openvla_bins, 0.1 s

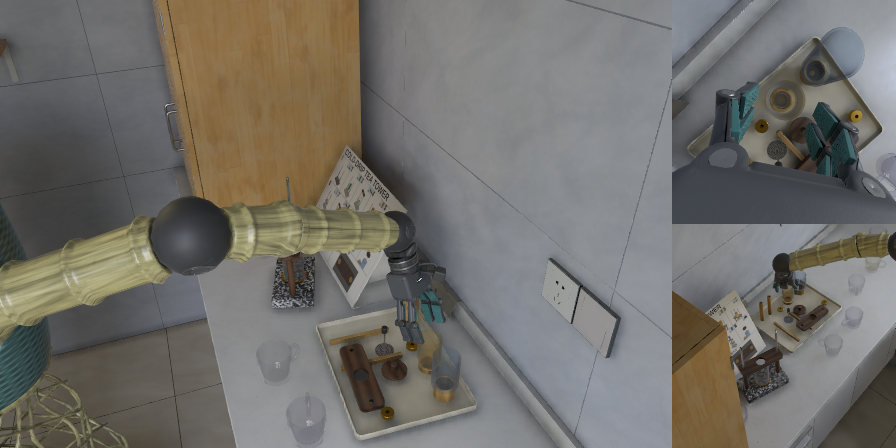R 192 224 1270, 31 90 29, -66 43 -62, 71. Camera 1775, -4 -84 -53

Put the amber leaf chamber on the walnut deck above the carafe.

131 137 131 128 128 128 163
